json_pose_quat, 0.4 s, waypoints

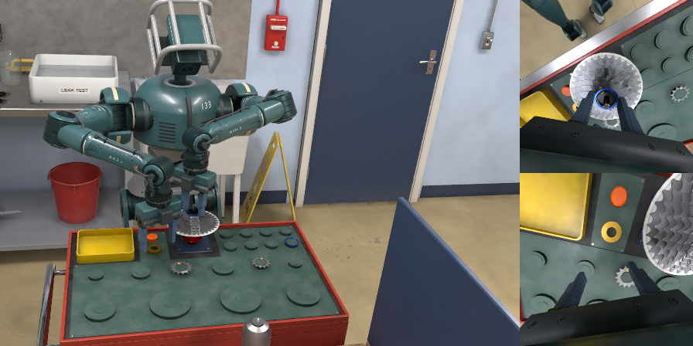R 522 -183 1037, 0 0 -100, -30 95 0, 75. L 440 -64 1076, 1 0 -100, 75 66 1, 41. Base. Camera 1816 -495 1898, -82 37 -43, 37 92 9
{"right": {"position": [0.522, -0.183, 1.037], "rotation": [0.001, 0.150, -0.989, 0.001], "gripper": 0.075}, "left": {"position": [0.440, -0.064, 1.076], "rotation": [0.003, 0.412, 0.911, 0.002], "gripper": 0.041}, "base": [0.000, 0.000, 0.000]}

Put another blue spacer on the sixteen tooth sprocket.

{"left": {"position": [0.440, -0.064, 1.073], "gripper": 0.052}}
